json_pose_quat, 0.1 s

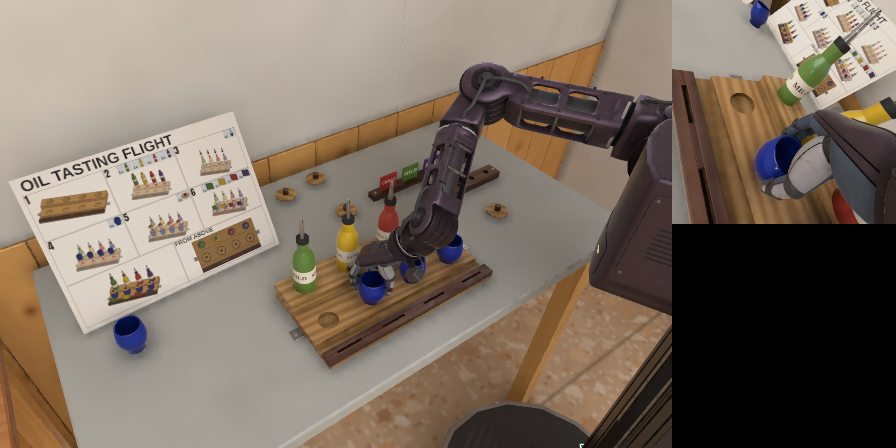R 455 112 48, -2 0 -100, 99 15 -2, 45, tips 12 10 105, 20 68 106, 5 68 105, -8 36 47, -18 35 43. Base. Camera 188 689 766, 39 -64 -66, -86 -52 0
{"arm": {"position": [0.455, 0.112, 0.048], "rotation": [0.006, -0.651, -0.759, 0.007], "gripper": 0.045, "thumb": [0.012, 0.010, 0.105], "index": [0.020, 0.068, 0.106], "middle": [0.005, 0.068, 0.105], "ring": [-0.008, 0.036, 0.047], "little": [-0.018, 0.035, 0.043]}, "base": [0.000, 0.000, 0.000]}

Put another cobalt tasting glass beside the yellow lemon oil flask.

{"arm": {"position": [0.456, 0.111, 0.051], "rotation": [0.006, -0.651, -0.759, 0.008], "gripper": 0.047, "thumb": [0.012, 0.008, 0.105], "index": [0.020, 0.070, 0.106], "middle": [0.005, 0.070, 0.105], "ring": [-0.008, 0.035, 0.047], "little": [-0.018, 0.034, 0.043]}}
